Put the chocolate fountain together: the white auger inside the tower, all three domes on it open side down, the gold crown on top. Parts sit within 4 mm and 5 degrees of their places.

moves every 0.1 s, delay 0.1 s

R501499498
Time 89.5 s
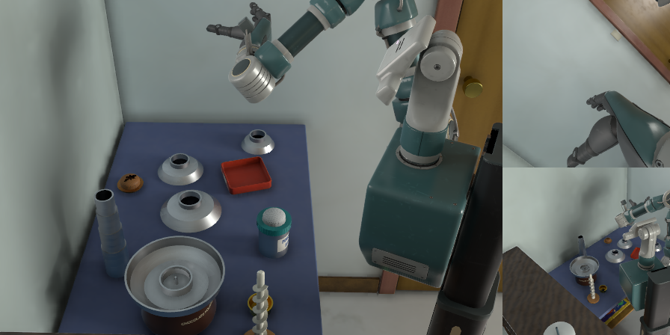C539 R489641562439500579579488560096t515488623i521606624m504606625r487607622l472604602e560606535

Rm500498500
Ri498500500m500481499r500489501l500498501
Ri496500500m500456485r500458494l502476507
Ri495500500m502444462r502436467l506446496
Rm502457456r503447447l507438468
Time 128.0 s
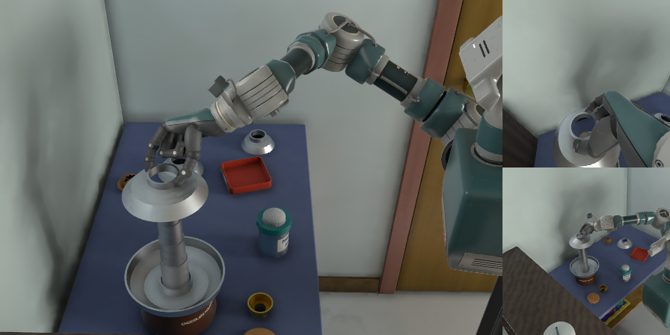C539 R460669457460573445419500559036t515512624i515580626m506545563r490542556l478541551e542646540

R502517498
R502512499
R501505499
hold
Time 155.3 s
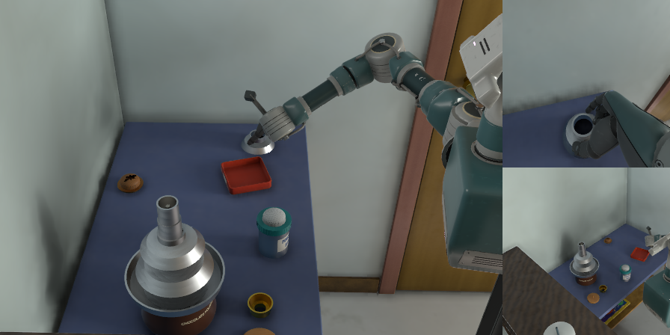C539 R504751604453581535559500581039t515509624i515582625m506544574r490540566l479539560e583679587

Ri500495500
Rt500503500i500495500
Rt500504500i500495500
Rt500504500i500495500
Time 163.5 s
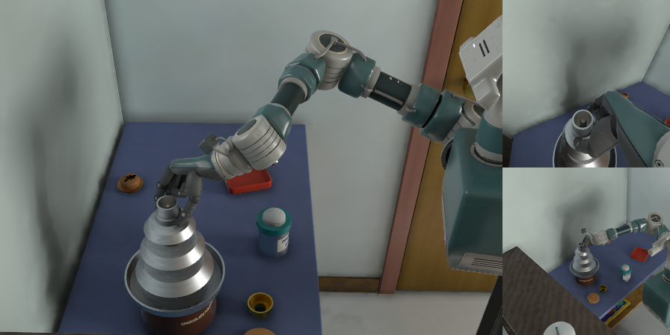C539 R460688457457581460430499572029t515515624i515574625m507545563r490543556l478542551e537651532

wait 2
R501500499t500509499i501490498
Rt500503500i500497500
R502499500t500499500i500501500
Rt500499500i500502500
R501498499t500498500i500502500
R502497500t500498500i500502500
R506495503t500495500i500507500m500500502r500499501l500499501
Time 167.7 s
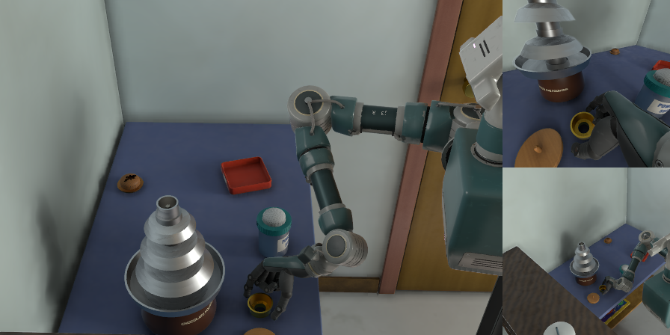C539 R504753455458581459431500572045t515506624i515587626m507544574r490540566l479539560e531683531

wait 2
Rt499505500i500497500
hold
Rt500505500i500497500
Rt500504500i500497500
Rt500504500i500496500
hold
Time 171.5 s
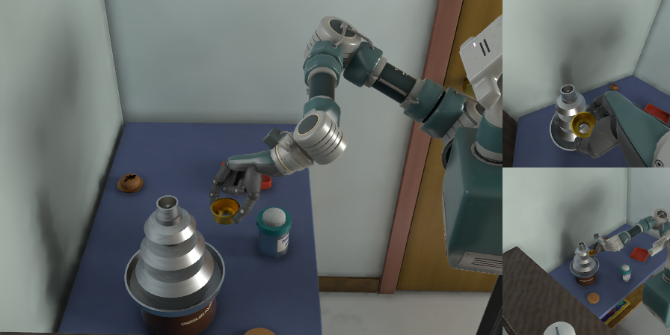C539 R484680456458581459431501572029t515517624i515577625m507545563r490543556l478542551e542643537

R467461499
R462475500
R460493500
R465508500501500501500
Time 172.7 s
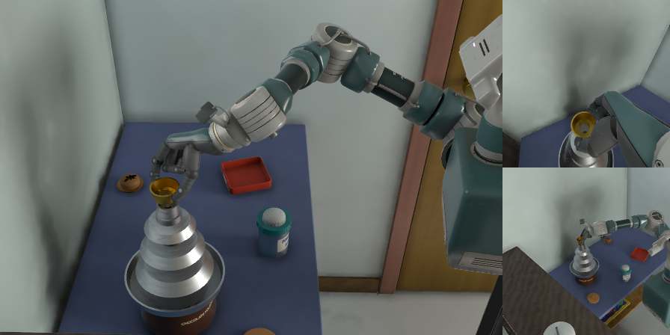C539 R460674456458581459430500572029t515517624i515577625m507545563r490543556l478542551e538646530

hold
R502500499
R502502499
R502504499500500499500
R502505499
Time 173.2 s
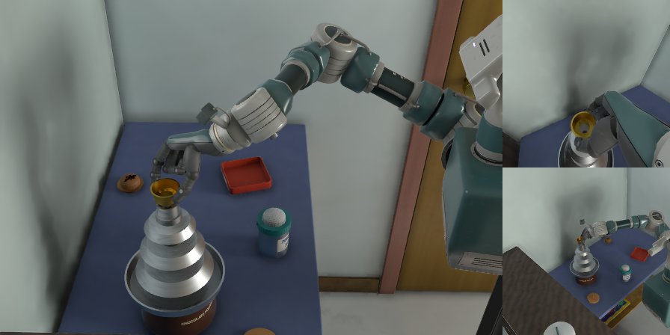C539 R460675456458581459430500572029t515517624i515577625m507545563r490543556l478542551e538646530

R501504499500500500500
R501504499
R501504499
R501505499
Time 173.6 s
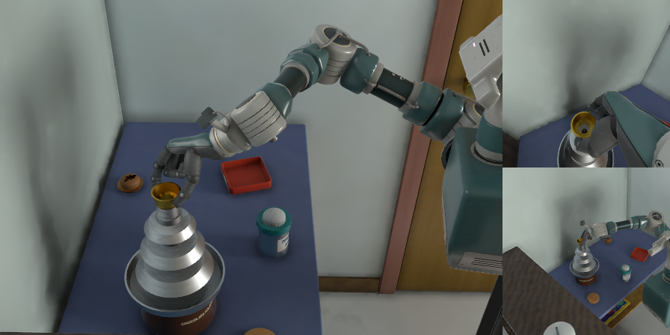C539 R461677456459581459430501572029t515517624i515577625m507545563r490543556l478542551e538647531

hold
R501501498
hold
hold
R501500499
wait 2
Rt500506500i500494500
R502499499t500499500i500499500
Ri500501500
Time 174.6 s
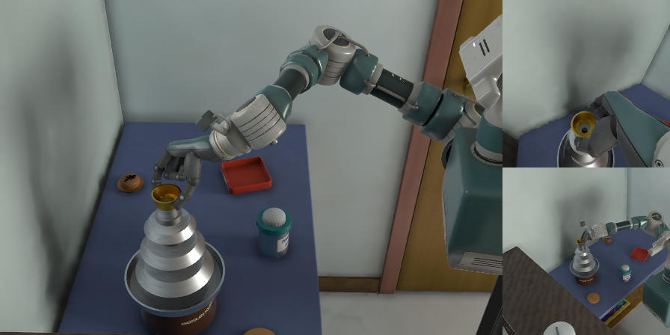C539 R460678456459581459430501572030t515517624i515577625m507545563r490543556l478542551e537647531

R502498500t500498500i500502500
Rt500498500i500502500
R502498500t500497500i500503500
R505495503t500492500i500508500m500499504r500498504l500499503
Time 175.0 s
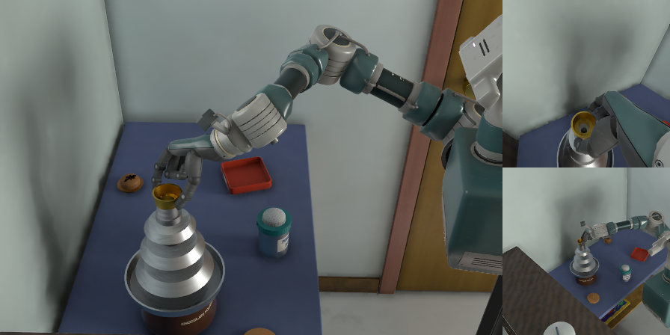C539 R461678456459581459430501572033t514514624i515580626m507545563r490543556l478542551e538647531

R509491507t500491500i500509500m500498507r500499504
R517484515m500498508r500498507l501498506
R523478521m500500506l500499503
R524475523t501498500m500501504r500500504
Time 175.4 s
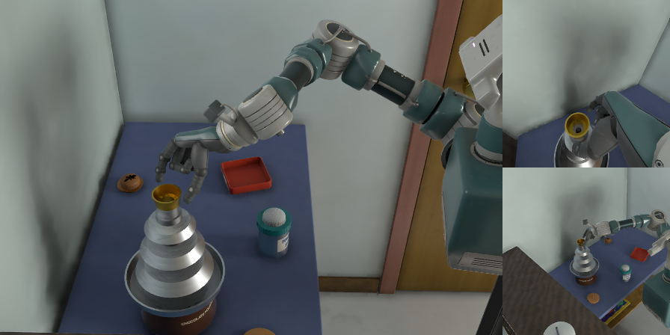C539 R465674460458581459430501572045t514506624i515588626m507543569r490542560l478540554e540645535

R522477520m500501503r500500502l500500502
R516483514r500500502
R511488508
Rr500500502l501500502
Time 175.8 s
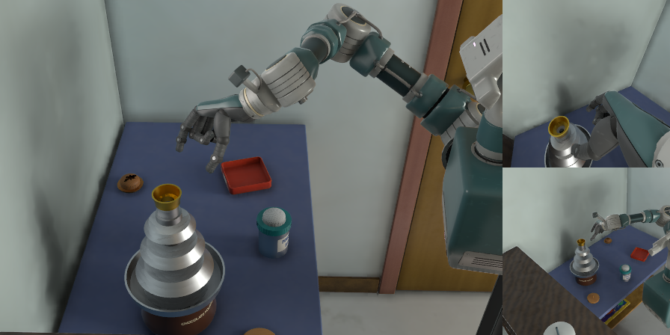C539 R474664470458581458430501572047t515504624i515589626m507544574r490541564l478540557e547641545

R502498500r500499501
hold
Rl500499501
hold
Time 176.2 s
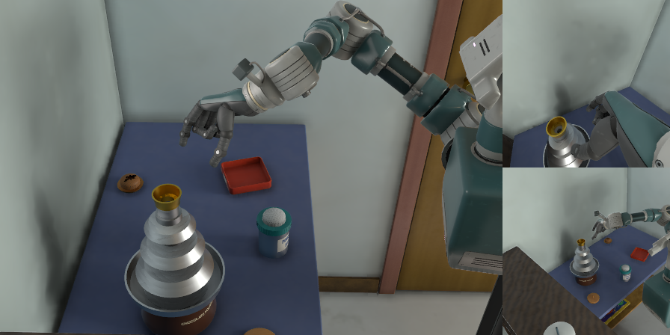C539 R475663470459581459430501572047t515504624i515589626m507544574r490540566l479540559e547641545

hold
R501500498
hold
hold
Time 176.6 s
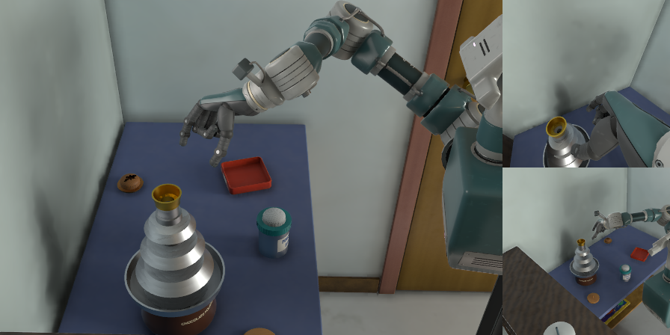C539 R475663470459581459430501572047t515504624i515589626m507544574r490540566l478539560e547641545

hold
hold
hold
hold
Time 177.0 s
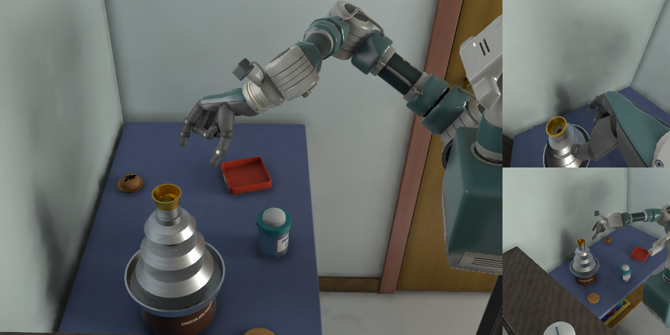C539 R475663470459581459430501572047t515504624i515589626m507544574r490540566l478539560e547641545

done
